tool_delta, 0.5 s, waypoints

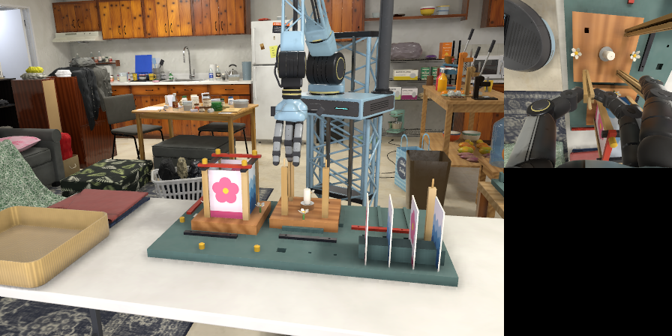R 114 331 1307, -2 100 -7, -24 -7 -97, 11, tips 0 -18 175, 30 97 176, 0 16 177, -30 94 176. Base. Camera 542, -1 27 96, 100 3 0

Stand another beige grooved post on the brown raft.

R500499510500500500489t500524488i500501500m500463480r500500500 B500500500
